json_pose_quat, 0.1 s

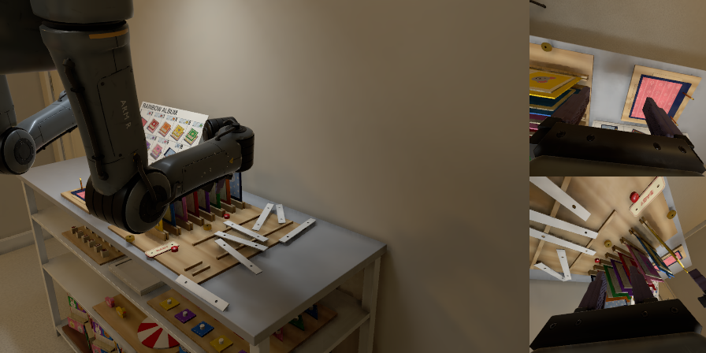R 438 82 167, 21 58 -78, -80 57 20, 42. L 337 454 168, 0 0 -100, 0 100 0, 94. Base. Camera -175 -736 555, 67 66 -34, 70 -71 -1
{"right": {"position": [0.438, 0.082, 0.167], "rotation": [0.235, -0.404, 0.854, 0.231], "gripper": 0.042}, "left": {"position": [0.337, 0.454, 0.168], "rotation": [0.000, 0.000, -1.000, 0.000], "gripper": 0.094}, "base": [0.000, 0.000, 0.000]}

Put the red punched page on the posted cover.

{"right": {"position": [0.444, 0.088, 0.168], "rotation": [0.260, -0.451, 0.814, 0.258], "gripper": 0.037}, "left": {"position": [0.338, 0.454, 0.168]}}
